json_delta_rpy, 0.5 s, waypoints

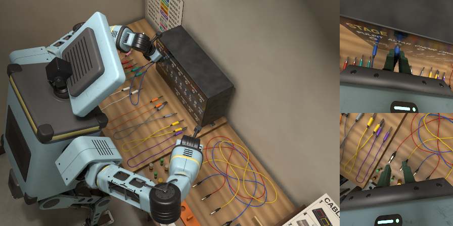R 472 -306 176, 26 27 -93, 70 -71 -1, 30. L 627 177 221, 56 1 -83, 0 -100 -1, 13. Base. Camera -11 -792 1519, 32 43 -84, 84 -53 5

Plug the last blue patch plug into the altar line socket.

{"right": {"position": {"x": 1.9, "y": -0.1, "z": -1.0}, "rotation": {"roll": 0.0, "pitch": 0.1, "yaw": 0.0}}, "left": {"position": {"x": 15.1, "y": 0.9, "z": 0.0}, "rotation": {"roll": -0.1, "pitch": -0.7, "yaw": 0.2}, "grip": 0.00}, "base": {"forward": 0.2, "left": 0.0, "turn_left": 0.0}}
